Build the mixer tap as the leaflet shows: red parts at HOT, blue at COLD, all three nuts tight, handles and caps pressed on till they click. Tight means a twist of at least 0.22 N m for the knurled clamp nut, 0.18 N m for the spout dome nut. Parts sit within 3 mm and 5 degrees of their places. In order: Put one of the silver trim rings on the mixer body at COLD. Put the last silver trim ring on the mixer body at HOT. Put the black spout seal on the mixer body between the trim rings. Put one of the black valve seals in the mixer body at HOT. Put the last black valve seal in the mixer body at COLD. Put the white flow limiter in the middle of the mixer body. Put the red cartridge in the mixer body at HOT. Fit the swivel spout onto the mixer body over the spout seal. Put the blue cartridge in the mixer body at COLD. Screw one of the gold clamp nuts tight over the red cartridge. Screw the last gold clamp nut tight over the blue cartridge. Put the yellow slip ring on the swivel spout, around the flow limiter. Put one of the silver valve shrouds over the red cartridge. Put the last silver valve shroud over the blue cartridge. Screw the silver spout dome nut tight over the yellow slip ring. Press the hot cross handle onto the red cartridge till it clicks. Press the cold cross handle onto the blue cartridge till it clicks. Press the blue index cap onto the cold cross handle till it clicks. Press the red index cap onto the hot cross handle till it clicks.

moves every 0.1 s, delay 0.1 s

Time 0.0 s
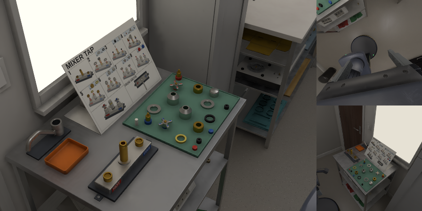C540 R645677500500600501565499576110e652626416

hold
B504500500
B514501500
B528503500
B541504500
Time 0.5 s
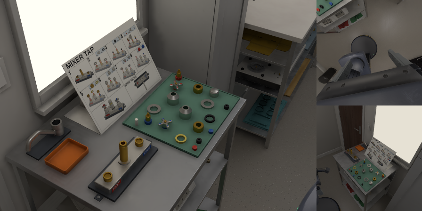C540 R640677503500600501565499576110e647626419

B552505500
B558506500
B559506500
B557506500
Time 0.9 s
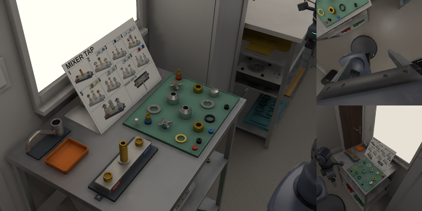C540 R622677515500600501564499576110e632626430

B552505500
B544504500
B534503500
B520502500
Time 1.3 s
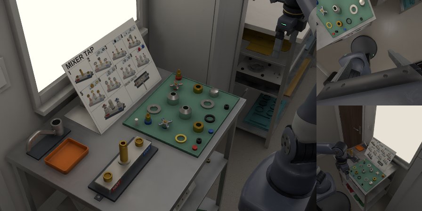C540 R604677527500600501565499576110e613626442

hold
hold
hold
hold
